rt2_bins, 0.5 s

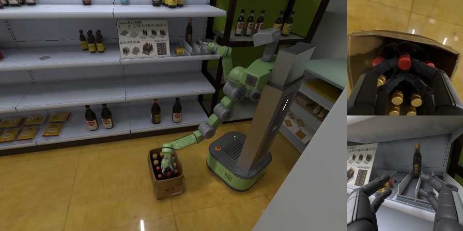R 598 -21 1038, 100 -10 1, -10 -100 -1, 64, tips 18 -40 146, 18 40 147, -18 40 146, -18 -40 146. L 205 647 279, 0 0 -100, 25 97 1, 21, tips 19 16 146, 18 -20 146, -18 -5 145, -18 5 145. Base. Camera -497 1189 1489, 61 -51 -60, -62 -78 3

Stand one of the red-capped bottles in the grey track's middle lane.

0 117 171 44 127 128 154 126 128 128 128 128 128 128 128 128 128 128 128 128 128 129 220 129 127 162 243 128 128 128 128 128 128 128 128 128 128 128 128 128 128 128
